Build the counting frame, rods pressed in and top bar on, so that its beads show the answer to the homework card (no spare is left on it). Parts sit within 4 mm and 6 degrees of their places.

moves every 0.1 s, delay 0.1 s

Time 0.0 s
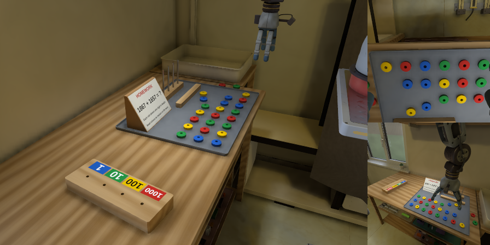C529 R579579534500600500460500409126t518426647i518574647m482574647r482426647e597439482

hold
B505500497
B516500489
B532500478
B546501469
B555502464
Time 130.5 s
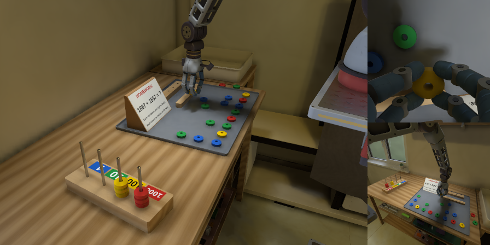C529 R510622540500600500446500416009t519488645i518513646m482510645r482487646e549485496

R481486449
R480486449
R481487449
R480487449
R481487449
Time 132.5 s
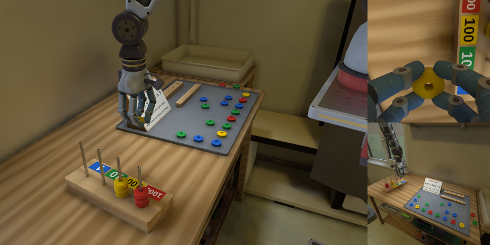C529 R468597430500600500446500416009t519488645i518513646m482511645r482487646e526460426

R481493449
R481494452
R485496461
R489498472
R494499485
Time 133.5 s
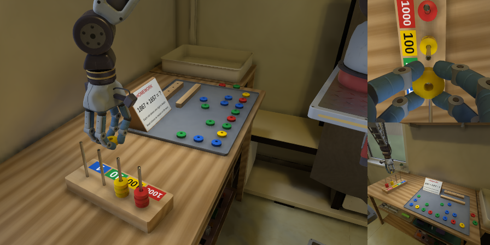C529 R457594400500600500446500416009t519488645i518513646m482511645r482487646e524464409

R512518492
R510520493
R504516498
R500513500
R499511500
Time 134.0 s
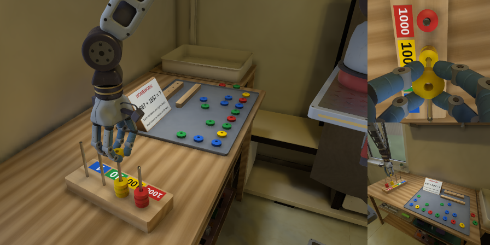C529 R461602398500600500446500416009t519488645i518513646m482511645r482487646e523467407

R500507500
hold
hold
R499514500t499507498i500489496m500491497r500511496
R500527500t500502499i500496499m500497499r500504499
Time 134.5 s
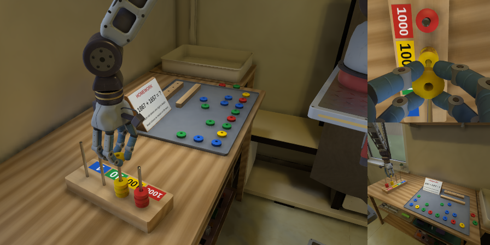C529 R460604398500600500446500416009t519488645i518513646m482511645r482487646e522470407

R500535500t500499500i500501500m500501500r500499500
R500532500
R500523500t500499500i500501500r500499500
Rm500500499
R500489500t500498500i500503500m500502500r500497500
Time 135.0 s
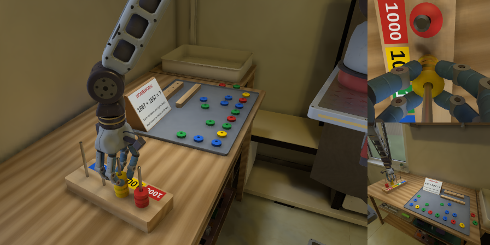C529 R460619398500600500446500416013t519486646i518515646m482513646r482485646e517481406

R501473502t499492500i500508500m500509500r500492500
R506460508t499487500i500513500m500515500r500488500
R511455517i500509500m500512500r500491500
R519462529t500496500m500506500r500495500
R525474539i500501500
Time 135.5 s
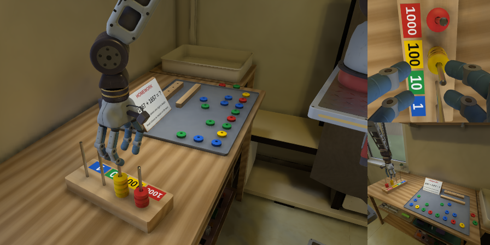C529 R464602403499600500446500416037t519473646i518526646m482526646r482474646e522468409

R529487545
R531494546
R532499547
R531501548
R531504547
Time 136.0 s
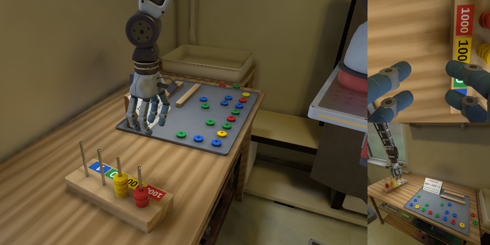C529 R479597427500600500446499416036t519474646i518526646m482526646r482474646e530455423

R531506547
R530507547
R530508547
R531509546
R531509546
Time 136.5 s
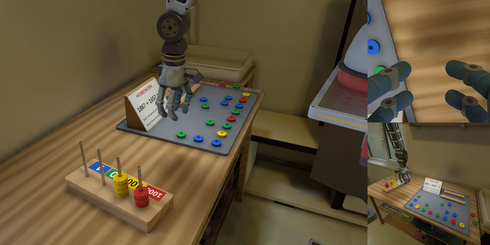C529 R496600452500600500446500416036t519474646i518526646m482526646r482474646e534452440

R531509547
R530510547
R530511546
R530511546
R531510546
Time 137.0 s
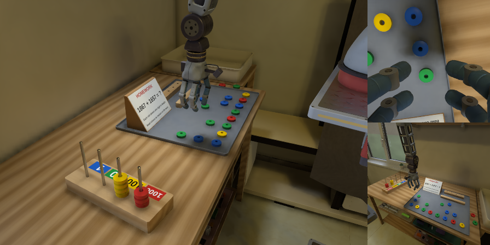C529 R510605475500600500446500416036t519474646i518526646m482526646r482474646e540454460

R531511546
R530511547
R530511547
R530511546
R530512546
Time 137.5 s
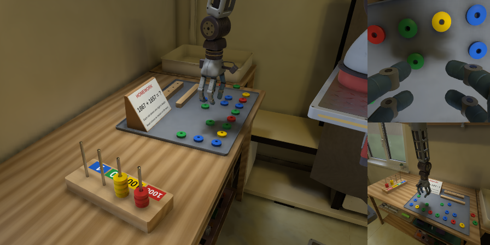C529 R528612502500600500446500416036t519474646i518526646m482526646r482474646e549458480

R530512547500500500500
R530512547
R530512546
R530512546
R530512546
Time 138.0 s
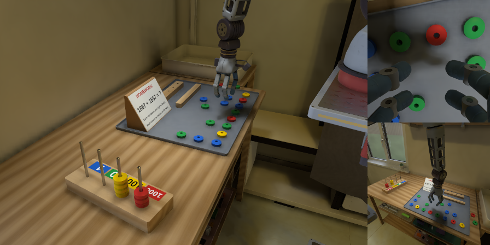C529 R544618527500600499446499416036t519474646i518526646m482526646r482474646e562466498

R530511547
R530512547
R530512546
R530512546
R530512546
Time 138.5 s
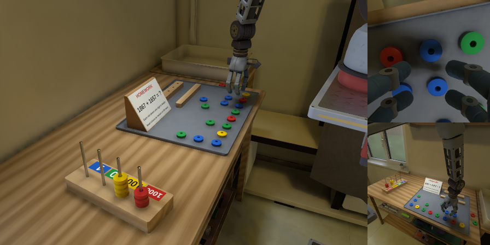C529 R559624549500600499446499416036t519474646i518526646m482526646r482474646e576476511

R530512546
R529511544
R523509535
R516506525
R508503513
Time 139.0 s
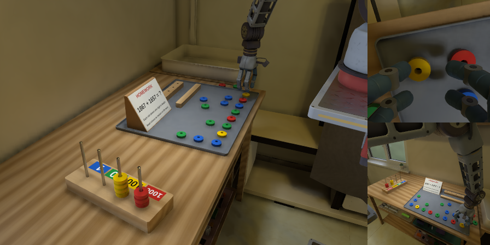C529 R575630573500600499446499416036t519474646i518526646m482526646r482474646e589489520

hold
hold
hold
R499509500i500499500r500501500
R499519500t500504500i500496500m500496500r500504500
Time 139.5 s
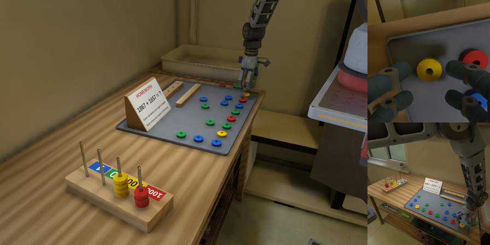C529 R576631575500600500446500416036t519474646i518526646m482526646r482474646e590491521

R499522500
R500518500i500496500r500504500
R500513500t500504500i500496500m500496500r500504500
R500508500i500496500r500504500
Rt500504500i500496500m500497500r500504500
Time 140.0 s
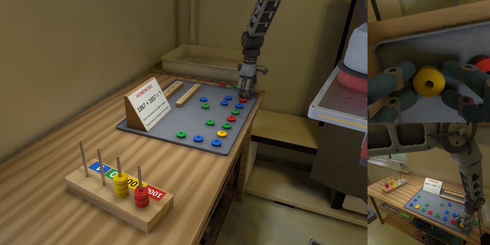C529 R576640575500600500446500416025t519480646i518521646m482521646r482479646e590500522

Rt500503500i500496500m500496500r500504500
Rt500504500i500496500r500504500
R500499500i500496500m500497500r500504500
R499492498t500504500i500496500m500497500r500504500
R497484495i500495500m500497500r500504500
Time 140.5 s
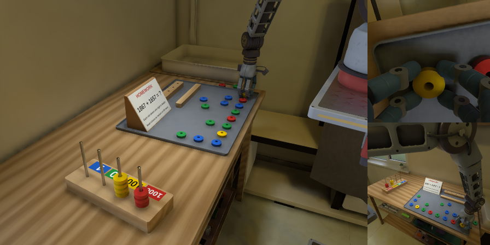C529 R576640575500600500446500416015t519485646i518516647m482517646r482484646e590500522

R489480485t500504501i500501500m500496501r500499500
R481482473t500499501
R475483463t500501500i500496499m500499500r500503499
R472483458t500505497i500488496m500493496r500512496
R470484456t500510495i500483494m500488494r500516494
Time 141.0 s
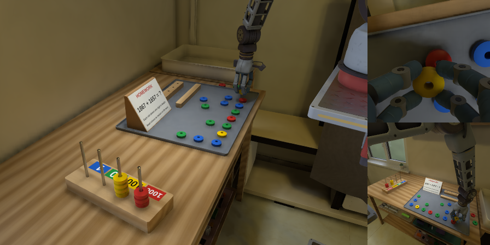C529 R567630563500600500446500416013t519486647i518515647m482515647r482485646e584487518

R470486456t500508496i500488495m500490495r500511496
R470487455i500489496m500491497
R470487455t499506498m500492497
R470487455i500489496m500491497r500511496
R470487456
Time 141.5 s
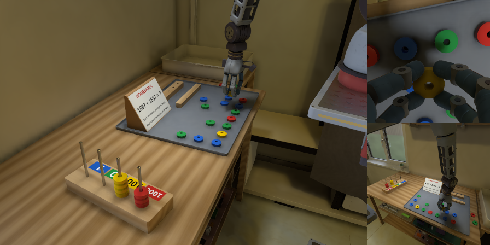C529 R551623539500600500446500416009t519488646i518512646m482513645r482487646e571474507

R470488456
R470489455
R469489455
R469488455
R470489455
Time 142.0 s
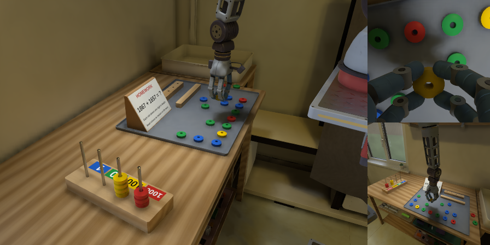C529 R535617515500600500446500416009t519488646i518512646m482513646r482487646e557465493

R470489455
R470490455
R469489455
R469490456
R470490456
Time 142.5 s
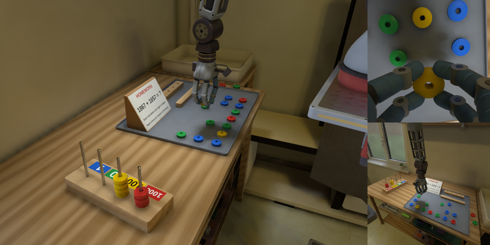C529 R518611491500600500446500416009t519488646i518512646m482513646r482487646e545459475

R470490455
R469490455
R469491455
R469491455
R469490455
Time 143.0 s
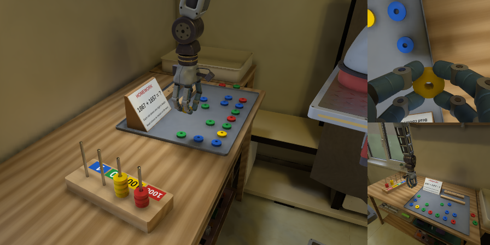C529 R502606467500600500446500416009t519488646i518512646m482513646r482487646e536455455

R470491455500500500500
R469491455
R469492455
R469491456
R470492455
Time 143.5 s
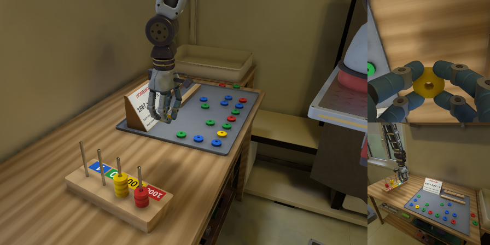C529 R486601443500600500446500416009t519488646i518512646m482513646r482487646e531455436

R469492455
R469492455
R469492455
R470492455
R470493456
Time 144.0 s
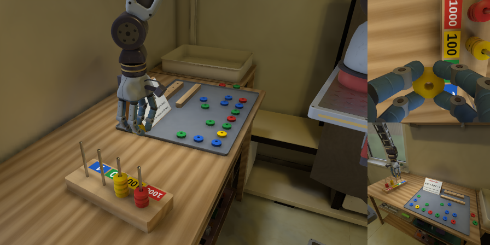C529 R469596418500600500446500416009t519488646i518512646m482513646r482487646e527458420

R471493458
R476495466
R483496476
R492499488
R497499496
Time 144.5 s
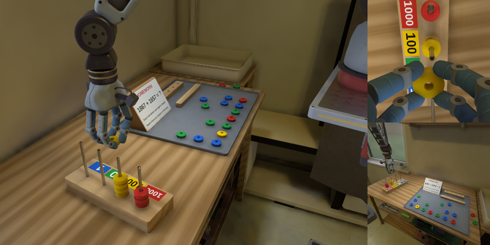C529 R457594400500600500446500416009t519488646i518512646m482513646r482487646e524464409

hold
hold
R507508496
R512517492
R510519493
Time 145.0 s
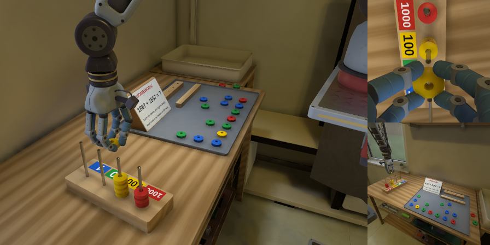C529 R459596399500600500446500416009t519488646i518512646m482513646r482487646e524465408

R504515498
R501513500t499507496
R500511501
R500507501
hold
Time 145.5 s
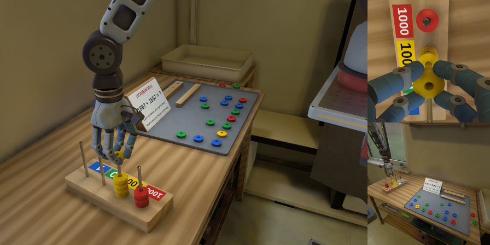C529 R461603398500600500446500416009t519488645i518512646m482513646r482487646e522469407

hold
R500510500t499505498i500491496m500493497r500508497
R500521500t500502499i500497499m500498499r500503499
R500527500t500499500i500501500m500501500r500499500
R500525500
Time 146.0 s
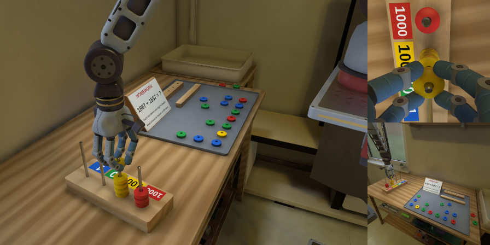C529 R461609398500600500446500416010t519487645i518513646m482514646r482487646e521472407

R500517499t500499500i500501500m500501500r500499500
Rt500499500m500501500r500499500
R500489500t500497500i500502500m500503500r500497500
R500475502t500492500i500509500m500508500r500492500
R504465510t499488500i500513499m500510500r500488499
